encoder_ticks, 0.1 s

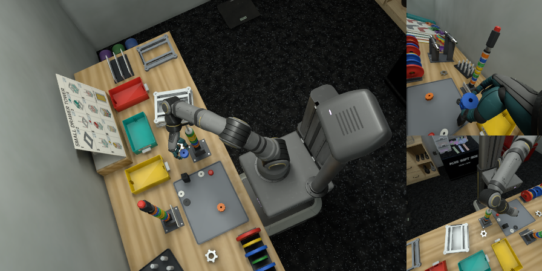R joints 15 25 -40 96 53 91 -92, 383 -174 1035, -22 34 -91, 84 54 0, 21, tips 13 16 105, 13 62 105, 6 38 53. Torso joints 555. Base. Camera 290 330 2268, -1 -40 -92, -91 38 -16
2217,2333,1592,3141,2656,3081,998,21,13,16,105,13,62,105,6,38,53,555,0,0,2048

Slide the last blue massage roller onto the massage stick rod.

2222,2248,1539,3178,2657,3035,1116,5,14,29,102,14,49,103,6,38,53,555,0,0,2048
